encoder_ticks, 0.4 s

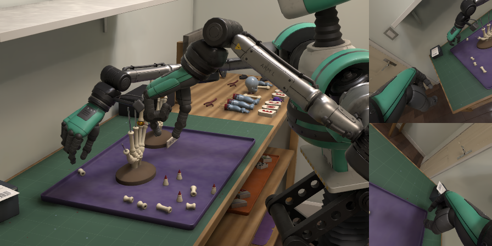R joints 89 22 -77 72 66 -56 -8, 673 -22 120, 22 -17 -96, 60 80 -1, 11, tips 15 29 125, 15 65 125, 7 44 74, -10 40 66, -21 39 60. L joints 70 82 -30 120 91 -82 18, 460 300 304, 0 -1 -100, -94 33 0, 10, tips 15 -29 125, 15 -65 126, 6 -43 74, -10 -41 66, -22 -39 60. Torso joints 195. Base. Camera 489 1299 644, -6 -95 -31, -100 5 3
3055,2303,1170,2867,2795,1410,1957,11,15,29,125,15,65,125,7,44,74,-10,40,66,-21,39,60,2848,2982,1701,3415,3078,1116,2248,10,15,-29,125,15,-65,126,6,-43,74,-10,-41,66,-22,-39,60,195,0,0,2048

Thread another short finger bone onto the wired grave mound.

3022,2323,1288,2657,3036,1341,1665,11,15,29,124,15,65,125,6,43,74,-10,40,66,-21,39,59,2849,2982,1702,3416,3079,1115,2248,11,15,-29,125,15,-65,126,6,-43,74,-10,-40,66,-21,-39,60,195,0,0,2048
